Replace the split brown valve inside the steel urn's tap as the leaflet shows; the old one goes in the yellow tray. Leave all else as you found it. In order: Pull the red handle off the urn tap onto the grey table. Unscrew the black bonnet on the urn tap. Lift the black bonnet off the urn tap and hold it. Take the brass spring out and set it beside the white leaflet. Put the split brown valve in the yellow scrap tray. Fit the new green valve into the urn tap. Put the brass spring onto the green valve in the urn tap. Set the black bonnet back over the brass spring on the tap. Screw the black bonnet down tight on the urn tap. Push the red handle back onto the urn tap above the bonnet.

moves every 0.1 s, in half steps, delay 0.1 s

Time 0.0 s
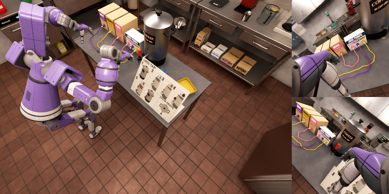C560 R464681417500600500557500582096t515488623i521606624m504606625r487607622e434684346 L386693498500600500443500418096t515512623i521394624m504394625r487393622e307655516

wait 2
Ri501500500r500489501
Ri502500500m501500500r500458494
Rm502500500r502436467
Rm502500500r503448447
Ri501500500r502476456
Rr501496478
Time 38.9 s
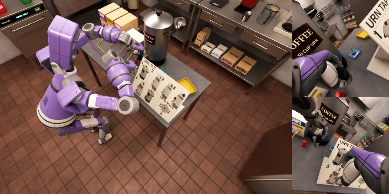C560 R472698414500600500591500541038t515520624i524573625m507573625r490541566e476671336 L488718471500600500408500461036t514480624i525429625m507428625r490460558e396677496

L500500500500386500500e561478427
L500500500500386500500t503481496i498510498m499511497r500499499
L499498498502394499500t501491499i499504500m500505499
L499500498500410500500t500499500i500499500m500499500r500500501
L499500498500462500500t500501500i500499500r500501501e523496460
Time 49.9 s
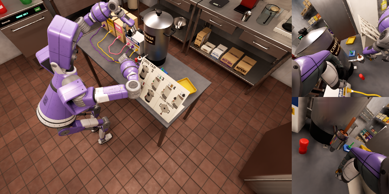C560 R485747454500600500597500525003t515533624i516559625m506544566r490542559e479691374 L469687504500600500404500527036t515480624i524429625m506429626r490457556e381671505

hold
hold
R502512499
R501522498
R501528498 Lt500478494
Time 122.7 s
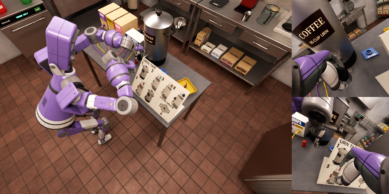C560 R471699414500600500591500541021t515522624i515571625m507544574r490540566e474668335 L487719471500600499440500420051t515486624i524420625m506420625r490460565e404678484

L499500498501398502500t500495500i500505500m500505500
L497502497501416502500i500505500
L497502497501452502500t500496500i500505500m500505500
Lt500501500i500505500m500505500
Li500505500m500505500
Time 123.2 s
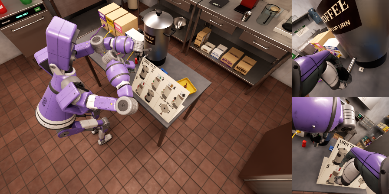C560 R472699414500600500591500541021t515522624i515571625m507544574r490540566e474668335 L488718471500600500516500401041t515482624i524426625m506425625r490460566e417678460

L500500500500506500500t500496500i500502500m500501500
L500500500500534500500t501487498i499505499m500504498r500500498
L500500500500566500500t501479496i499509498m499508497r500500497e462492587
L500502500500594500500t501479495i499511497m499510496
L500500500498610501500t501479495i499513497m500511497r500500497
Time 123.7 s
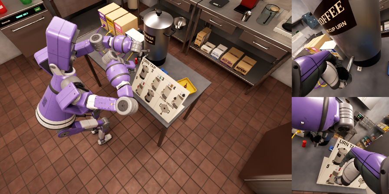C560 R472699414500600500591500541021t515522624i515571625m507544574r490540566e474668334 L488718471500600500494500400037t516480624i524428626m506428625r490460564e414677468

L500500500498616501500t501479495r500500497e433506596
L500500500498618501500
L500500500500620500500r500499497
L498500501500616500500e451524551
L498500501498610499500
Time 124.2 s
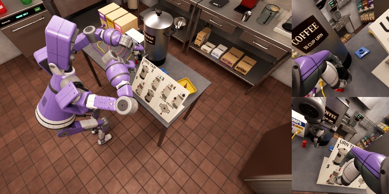C560 R471699414500600500591500541021t515522624i515571625m507544574r490540566e474668334 L487719471499600500411500454036t516480624i524429625m507428625r490460560e398680491

L500500500498606499500r500499498
L500500500498606501500
L500500500498602501500
L500500500498596501500t500488498i499507499m500506499
L501500502500590500500t500499500i500501500m500501500r500500501
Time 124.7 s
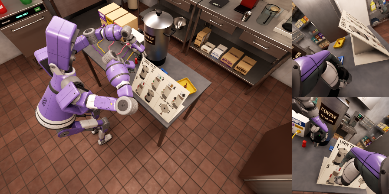C560 R472699414500600500591500541021t515522624i515571625m507544574r490540566e474668334 L487719471499600500412499547036t515479624i524428625m507428625r490458557e396686493

L500500500499556498500t500501500i500499500m500499500
L500500500500492500500t500502500i500499500m500499500
L498500501502436499500t500501500i500498500m500498500e452502554
L498500501502410499500t500502500i500497500m500497500
L498502499500400500500t500504500i500493500m500494500r500501503
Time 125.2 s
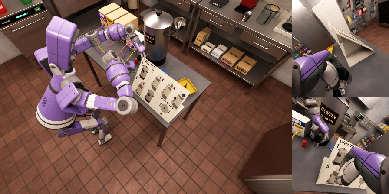C560 R472699414500600500591500541021t515522624i515571625m507544574r490540566e474668334 L488719471500600500423499564041t515482624i525426626m507426625r490458558e400686489

L499500498499398498500i499493500m500494500r500501505
L500500500499398498500i499496500m500496500r500501506e495486504
L502500499498394499500m500499500r500501505
L502500499498386501500i500501500
L501498498500380500500
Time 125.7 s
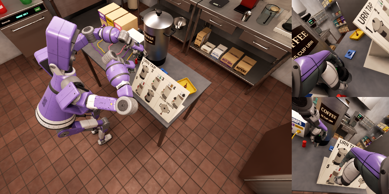C560 R471699414500600500591500541021t515522624i515571625m507544574r490540566e474668335 L487719471500600500403500477051t515486624i524419626m507419626r490460564e395683494

L501498498500380500500r500500501e562470429
L502500499502380499500
L500500500502382501500t500498500i500502500m500502500e571480395
L499502498501396502500t500495500i500505500m500505500
L499498498501408502500i500505500m500505500
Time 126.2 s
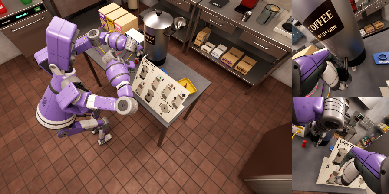C560 R471699414500600500591500541021t515522624i515571625m507544574r490540566e474668335 L488719471501600500472500404051t515486624i524420626m507420626r490460566e410677475

L498502499501442502500t499495500i500506500m500505500
L498500499500474500500t500501500i500506500m500505500
Li500506500m500505500
Lt500499500i500502500m500501500
Lt500490499i499505499m500503499r500500499
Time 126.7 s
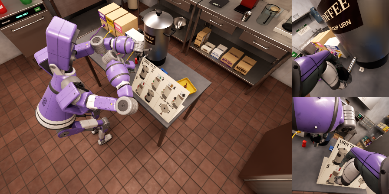C560 R471699414500600500591500541021t515522624i515571625m507544574r490540566e474668335 L487719471501600500517500401040t515483625i524428626m507427626r490460566e417677459

L501500498501518502500t501483497i499507498m499506498r500500497
L499500498501542502500t502478495i498512497m499510496
L500500500500566500500t502476494i498514496m499512495r500500497e462492582
L500500500499578498500m500512496r500500497
L500500500498586501500t501474493i499516496m500513496
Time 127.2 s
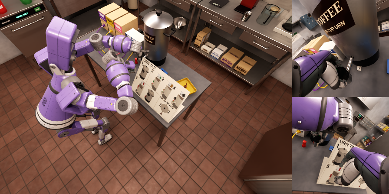C560 R471699414500600500591500541021t515522624i515571625m507544574r490540566e474668334 L487719471500600500491500400036t516480624i523428626m506429625r490460563e413677469

L500500500498588501500t501473492m500513496r500499497e446496577
L500500500500580500500t500474493m500512496r500499497
L499500498499570498500t499471491i498517495m500513495
L501500498500544500500t498468490i498520495m500514495r500499497
L501500498500520500500t497466488i498521494m500515494
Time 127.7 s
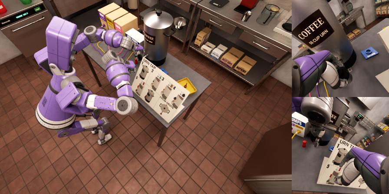C560 R471699414500600500591500541021t515522624i515571625m507544574r490540566e474668335 L487719471500600500427500432035t519479624i523428626m505430625r490459558e401677487

Lr500499498
Lt496466489r500499499
hold
L501500498498510501500t495466489
L501500498500524500500
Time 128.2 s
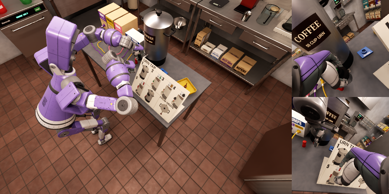C560 R471699414500600500591500541021t515522624i515571625m507544574r490540566e474668335 L487719471500600500421500439035t519479624i523428626m505430625r490457556e399677489

L501500498500524500500t494466488
hold
L501500496500506500500t489466488m501513495
hold
Lt493469490i499520495m501512496
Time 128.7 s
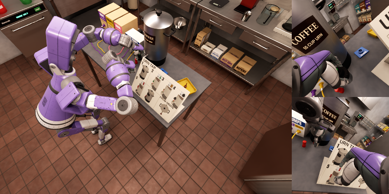C560 R471699414500600500591500541021t515522624i515571625m507544574r490540566e474668335 L487719471500600500414500448034t522479624i522428626m505432624r490457556e398678491

Lt494486497i500509498m501505498
L501502496t500501500i501500500m500499500
Li500499500
L503500495t499502500i500499500m500498500
L501486496t499502500i500499500m500499500
L499466498t500504500i500497500m500497500
L500448500t497507500i500492500m501492500r500502504
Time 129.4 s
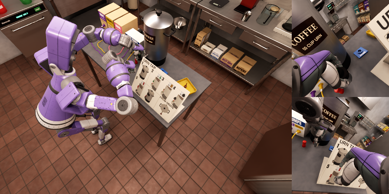C560 R472699414500600500591500541021t515522624i515571625m507544574r490540566e474668334 L487718471500600500414500450040t522481624i522425626m504428625r490457556e398678491

L500440500t495505500i501495500m502491500r500503506e500466492
R496504516 L492432515500514500500t494503500m502494500r501503507e483468507
R493510540 L479426535500536500500t496500500r500501506e466474525
R488518571500498500500 L461428570498554501500e444486544
R483524595500496500500 L445434596498566501500r500499503
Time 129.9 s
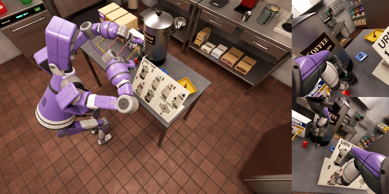C560 R471699418500600501591500541021t515522624i515571625m507544574r490540566e475667338 L486702474500600500408500460053t516487624i523419626m506419625r490461563e395671492

R482528614500496500500 L439442608500570500500t499500500
R483534622500496500500 L441456608500570500500
R485538622500496500500e494502617 L453472587500556500500
R488540625502496499500e486506613 L465482565500542500500
R496542625502496499500e481518608 L479492535502524499500
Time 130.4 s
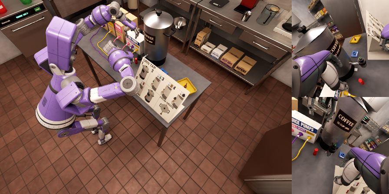C560 R467707446499600499590501544021t515522624i515571625m507544574r490540566e477667367 L472688499500600499401500516052t515487624i523419626m506419625r490460566e382672501

R505548620502494499500e477526597 L492498515502510499500
R517558612e474532587
R531566608502496499500e474540579
R541572594502496499500e474546566
R546570576e476544553
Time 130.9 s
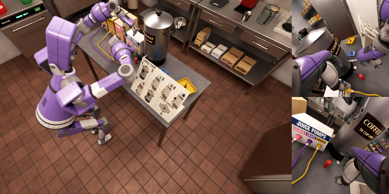C560 R469721477499600499588501548021t515522624i515571625m507544574r490540566e471674393 L469687504501600500404501528052t515487624i523419626m506419625r490460566e382671501

R544560556
R534544538
R523526520
R511510507
hold
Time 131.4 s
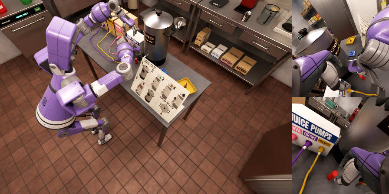C560 R478735491499600499587501549021t515522624i515571625m507544574r490540566e466683403 L469687504500600500404500527052t515487624i523419626m506419625r490460566e382672501

hold
R499514498
R500532500
R500546500
R500550500t500503500i500498500
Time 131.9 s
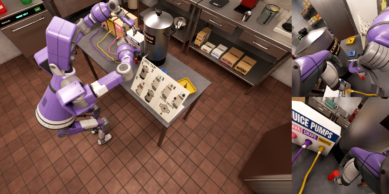C560 R478738491500600500587500549021t515522624i515571625m507544574r490540566e466685403 L469687504500600500404500527052t515487624i523419626m506419625r490460566e382672501

R499544498t500505500i500495500
R499536498499498498500t500505500e499512502
R500518500t500505500i500495500
R500506500502500499500t500504500i500495500
R500500500t500504500i500495500
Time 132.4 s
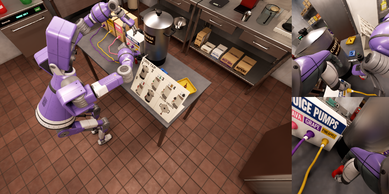C560 R478748491501600500587500549013t515527624i515567625m507544574r490540566e465689404 L469687504500600500404500527052t515487624i523419626m506419625r490460566e382672501

Rt500504500i501495500
Rt500504500i501495500
Rt500503499i500497499
R500498500t501508497i501492497m500500498r500500498
R500486500t501512496i502488496m500500497r500500497
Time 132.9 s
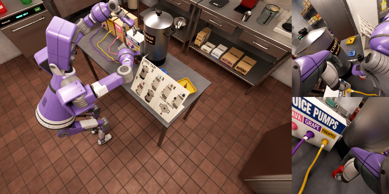C560 R478748491500600501587499549008t515530625i516562626m507544574r490540566e466689403 L469687504500600500404500527052t515487624i523419626m506419625r490460566e382672501

R500466500t501513496i502488496
R501436496m500500497r500500497
R500408492m500500497r500500497
R501384483499500502500m500500497e507436481
R502374472497500505500m500500497r500500497e508430479
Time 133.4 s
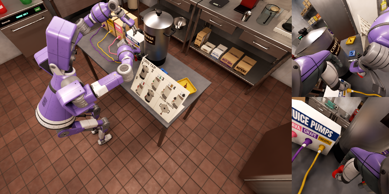C560 R478735490500600501587499549006t515531624i516561625m507544570r490541561e467684402 L469687504500600500404500527052t515487624i523419626m506419625r490460566e382672501

R509368462493500511500e504428472
R520378454489500518500m500500497r500501497
R535400452487500521500
R548428452489500518500m500500497r500501498 L500500500
R549464456491500513500
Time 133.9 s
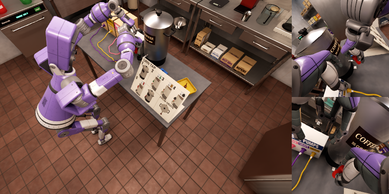C560 R482704480489599494586512549006t515531624i516561625m507544566r490541557e468667396 L469687504500600500404500527052t515487624i523419626m506419625r490460566e382672501

R540492465494500508500
R525504480m500501499r500501499
hold
R500500500500500500500
hold
